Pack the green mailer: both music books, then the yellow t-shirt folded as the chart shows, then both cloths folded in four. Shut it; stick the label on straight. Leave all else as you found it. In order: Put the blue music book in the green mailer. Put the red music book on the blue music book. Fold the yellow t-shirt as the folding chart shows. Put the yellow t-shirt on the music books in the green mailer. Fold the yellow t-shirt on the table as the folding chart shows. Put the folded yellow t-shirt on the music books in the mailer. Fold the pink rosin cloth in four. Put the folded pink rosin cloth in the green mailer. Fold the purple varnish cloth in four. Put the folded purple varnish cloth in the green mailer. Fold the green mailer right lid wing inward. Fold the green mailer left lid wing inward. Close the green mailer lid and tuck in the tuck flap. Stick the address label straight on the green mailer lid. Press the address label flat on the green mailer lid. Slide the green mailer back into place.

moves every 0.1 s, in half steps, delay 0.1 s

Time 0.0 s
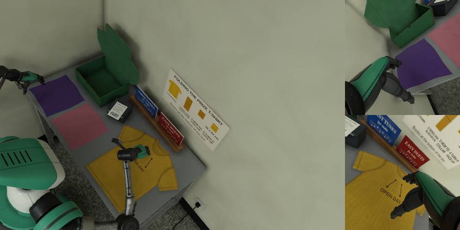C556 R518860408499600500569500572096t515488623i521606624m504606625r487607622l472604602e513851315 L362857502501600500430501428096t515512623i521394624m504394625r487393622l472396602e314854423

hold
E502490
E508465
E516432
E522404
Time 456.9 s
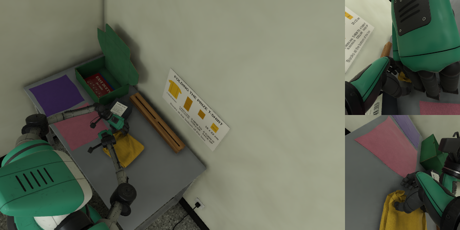C556 R472884436520598505448506585054t515512624i521581625m504581625r488582621l472584610e505814337 L492882457521597509411515542054t515487624i521419625m504418625r487419622l473416609e395821420

L498502499
hold
Rt501501501
hold
R501502498499500502500
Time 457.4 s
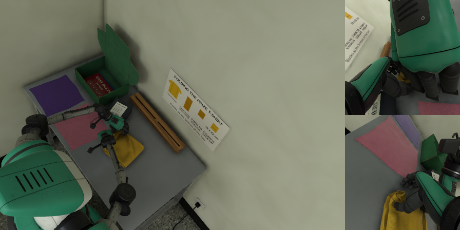C556 R472884436520598505448506585055t514512625i521581625m504581625r488582621l472584610e505814337 L492882457521597509411515542054t515487624i521419625m504418625r487419622l473416609e395821420

R503504500 L502500501
R503506500 L502504501
Rt502501500
L500504500
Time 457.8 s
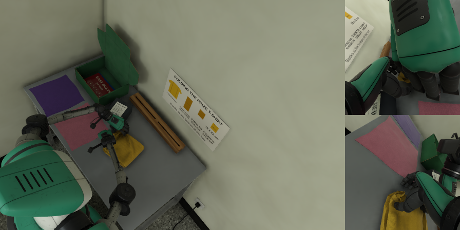C556 R472884436519598505448506585054t514512625i521581625m504581625r488582621l472584610e504814337 L492883457521597509411515542054t515487624i521419625m504418625r487419622l473416609e395821420

hold
R503506500 L502504501i499501500
R504506498t501504500i500496500m500496500r500496500l500496500 L503504500t500497500i500504500m500504500r500503500l500504500
R505506494t501507499m500498500r500494500l500494500 L507502498t500493500i500503500m500501500r500505500l500505500
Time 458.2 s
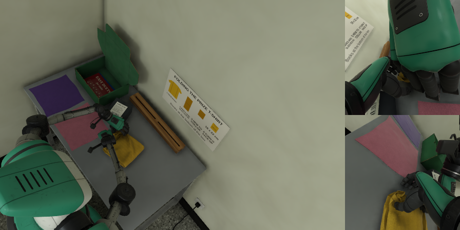C556 R472884436519598505448506585051t514513625i521579625m504580625r488580622l472582610e504814337 L493883457521597509411515542052t515487624i521420625m504420625r487420622l473419609e395821420

R506506492t501501500i500499500r500499500l500500499 L508502497t501485498i500507499m500503499l500505500
R506506492t501505500i500495500m500495500r500496500l500497500 L508502497t502474495i500513499m500506499r500504500l500504500
R506506492t501504500r500495500l500496500 L508502497t502477494i500513498m500508499r500504500l500504500
R508506491t501504500m500495500r500495500 L508502497t502474491i500517497m500511498r500506500l500505500
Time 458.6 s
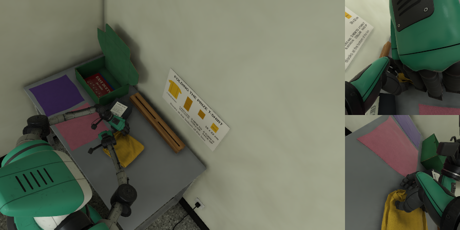C556 R473884434519598505448506585041t514518624i521574625m504575625r488574622l472577609e507815336 L495883456521597509411515542017t517461620i521432624m504427624r487426622l473424609e396822419

R509506489t501508500i500496500m500495500r500495500l500492500 L508504497t502481492i500515496m500511498r500507500l500507500
R509506489t501509500i500496500m500495500r500495500l500495500 L508504497t501486495i499512497m500509499r500507500l500507500
R508506491t501510500i500491500m500491500r500491500l500492500 L508504497t501489496i499512497m500507499r500506500l500507500
R509506492t502503500i500497500m500498500r500495500l500496500 L511504496t501488496i499513497m501506500r500505500l500505500
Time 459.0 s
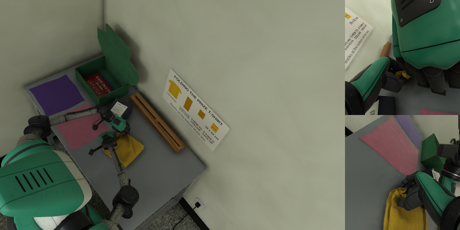C556 R474884432519598505448506585025t514527624i521568625m504567625r488567622l472569609e509815335 L496883455521597509411515542003t517454618i520437624m504436623r487434622l473433609e397822419

R508508494t503516496i499490498m500495499r500495500l500495500 L510504498t502487494i500514496m501506499r500505500l500504500
R506508492t504528490i499485495m500492497r500496500l500496500 L508504497t502486494i500515496m500506499r500504500l500504500
R505506494t504530488i499483495m500490497 L507506498t502485493i500515495m500507498r500504500l500504500
Ri500487496m500492498r500497500l500497500 Lt502484493m500507498
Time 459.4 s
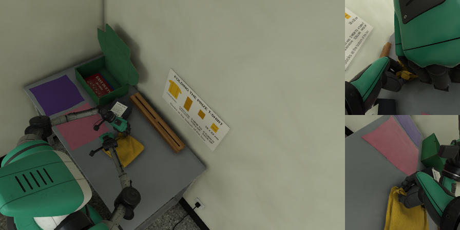C556 R475884431519598505448506585003t515543620i520561624m504561623r488562622l472564609e511816334 L498883455521597509411515542002t517454619i521438624m504438624r487439622l473438609e399822419

R503506500i500487496m500494498r500497500l500496500 Lt502483492i499516495m500508498r500503500l500502500
Rt504518492i500486495m501494498r500497500 Ll500502500
Ri499485495m501493498r500497500l500497500 Lt502482491i499517494r500502500l500502500
Rt503519491i499484495r500497500l500498500 Lm501508497r500502500l500502500
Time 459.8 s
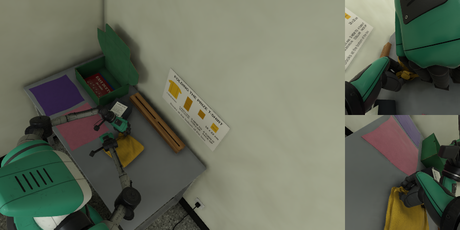C556 R475884431519598505448506585002t515543620i521561624m504560624r488559622l472561609e511816334 L498883455521597509411515542002t517455620i520438625m503438625r487442622l473440609e399823419

Rt503520491m500492498r500497500l500498500 Lt502481491i500517494
Ri499483494l500498500
Rt504521490m500492497r500498500l500498500 Li499518494m500509497l500501500
Ri499482494m500491497r500498500l500498500 Lt502481490m500510496r500501500
R504506498t504522489 L500504500t502480490l500501500
R505502497i500481493l500498500 L500500500i500519493r500502500l500501500
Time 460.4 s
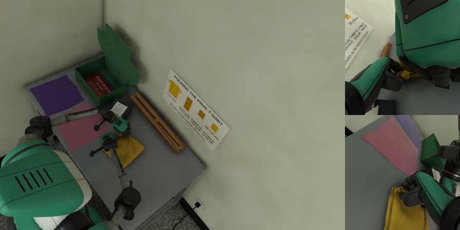C556 R475884431519598505448506585002t515543621i519561625m504558625r488555622l472557609e511816334 L498883455521597509411515542001t517454620i520438625m504439625r487444622l473442609e399822419

R505496497t504523489i501481493m501491496r500498500 L503494500500498503500i500519493m501510496l500501500
R505488497502500501500 L504486498t502479490l500501500
R507482495 L505480497502500501500
R507476495504500501500t503524488i498480492m500490496l500499500 L507474495503500503500t502479489l500501500
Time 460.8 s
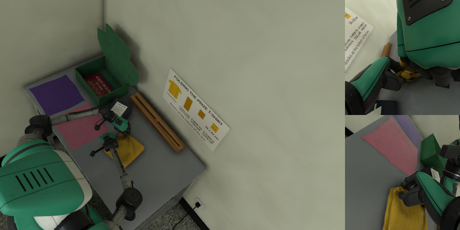C556 R476882431519598506448505585001t516543621i523560626m504559625r487554622l472556609e513815332 L498881454520598510410514542001t517454621i522438626m504439626r487445622l473443609e398821420

R508470494r500499500 L508470494502500504500t502478489i498520492m500511495r500501500l500501500
R509464492503502503500 L509464492502500504500
R511460491505502504500r500499500l500499500 L511460491502500504500
R513460490506502505500 L512460489502500504500i499521492l500501500
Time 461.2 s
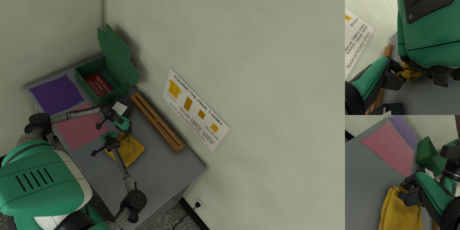C556 R478874429517598510448501586001t516543621i522560626m503558625r487553622l472555609e519814330 L500873453516598511410510542000t517454621i521438626m503439626r487446622l473444609e398819422

R512460492507502504500 L512464489502502504500
R509468492 L509470492
R505478494502502501500 L507478495500500503500
R503490497 Lr500501500
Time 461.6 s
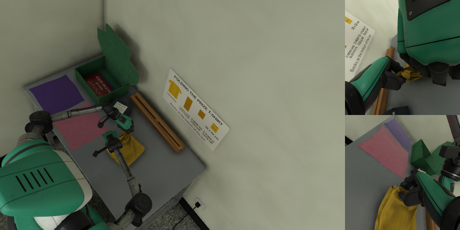C556 R480869428515598512449497586001t515543621i522560626m503558625r487553622l472554609e523813327 L502867451515598512410508543000t517454621i520438626m503439626r487446622l473444609e399817423

hold
Rm502489495
hold
R501496498 L501496498
R507488495502500501500t503525488 L505488494
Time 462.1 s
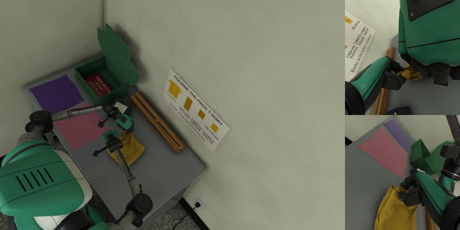C556 R480868428515598512450497586001t516543622i522560626m505558626r487553622l472554609e524813327 L502867451514598512410508543000t517454621i520438626m503439626r487447622l473444609e399817423

R512480489 L511478491503502500500
R516472485503500503500r500499499 L514470486503502503500
R521464481503500503500t503525487i498479492l500499500e531484479 L520462483
R524458481503500503500 L523456480503500503500
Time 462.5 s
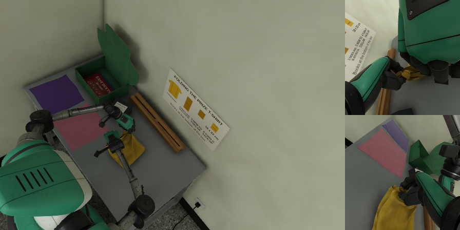C556 R483864426514598514450495586001t516543622i522561626m505559626r487552622l472554609e528811323 L504862449513598513410506544000t517454621i520438626m503439626r487447622l473444609e401815424

R523454483504500501500r500499500 L523452483503502503500
R520452486506500502500i498478491 L521450484503502503500
R518450489505500504500 L519448487503502503500
R515450495505500504500 L516448490503502503500
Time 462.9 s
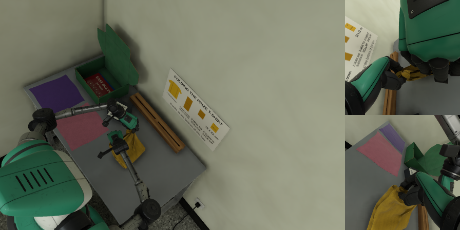C556 R487854423513598517450491586001t516543622i521561626m505559626r487552622l472553609e534808319 L509853446512598515411504545000t517454621i520438626m503439626r487447622l473444609e404813426

R510448501505500504500 L514446496503502503500
R509444505505502504500 L514442499503502503500
R512440508506504502500 L514440502505504504500
R513438509506504502500 L516438503503504505500e531472510
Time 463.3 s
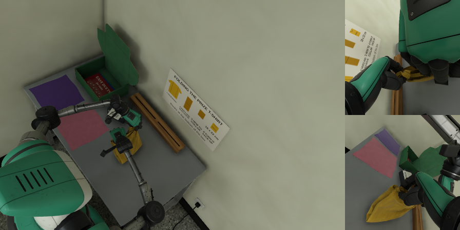C556 R490843423510597521451487586001t515543622i521561626m505559626r487551621l472553609e536805318 L512841445510598518411501546000t517454621i520438626m503439626r487447622l473444609e409810427

R513438509507502504500 L516438506503502505500e532470512
R513438509507502504500e510474501 L516438506505502504500
R515444510506504502500 L515444510505502504500
R514444514506502502500 L515444513503502503500
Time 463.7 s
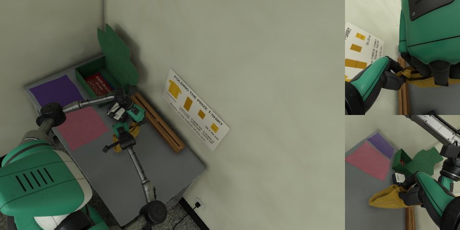C556 R493830425508596525453482586001t515544622i521561626m505559626r487551621l472553609e538800318 L515829446507598520412496548000t517454621i520438626m503439626r487447622l473444609e416804429

R510450519505502504500 L513450516503502503500
R510450525506502505500 L512450523503502503500
R511450530506502505500 L511450528503502503500
R508450533 L509450529503502503500
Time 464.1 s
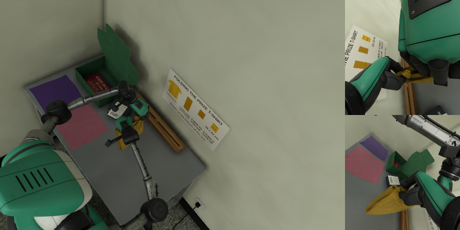C556 R495820430506596529455477586001t515544622i521561626m505559626r487551621l472553609e537796321 L517818451505597522413494549000t517454621i520438626m503439626r487447622l473444609e423798430

R506454534506500502500m500488495 L508454531503500503500
R504458532506502502500 L507460529503500503500
R504466527505502504500 L504466527504500501500
R503474521 L504472520
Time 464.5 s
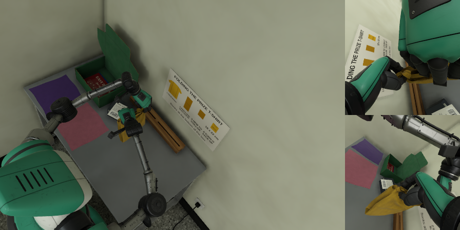C556 R496811437504595531456473586001t515544622i521560626m505559626r487551621l472553609e534792326 L519809457504597524414491550000t517454621i520438626m503439626r487447622l473444609e428792430

R503482515 L504480514502502501500
R499490507503500500500t504525487
R500496500
L498498499
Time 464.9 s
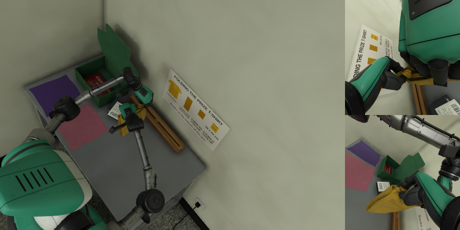C556 R496808440503594533457472586001t515544622i521560626m505559626r487551621l472553609e533791327 L519806459503597525414490550000t517454621i520438626m503439626r487447622l473444609e430790429

hold
hold
hold
R500500500 L500500500
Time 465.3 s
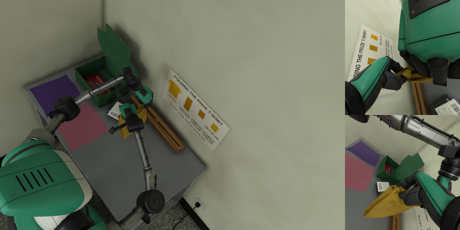C556 R497808439503594533457472586001t515544622i521560626m505559626r487551621l472553609e533791327 L519806459503597525414490550000t517454621i520438626m503439626r487447622l473444609e430790429

hold
hold
hold
hold
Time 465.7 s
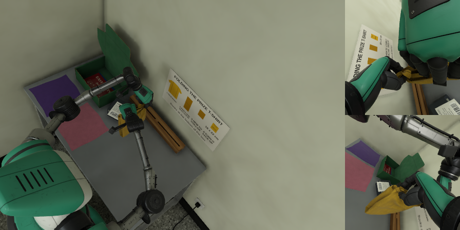C556 R497808440503594533457472586001t515544622i521560626m505559626r487551621l472553609e533791327 L519806459503597525414490550000t517454621i520438626m503439626r487447622l473444609e430790429

hold
hold
hold
hold
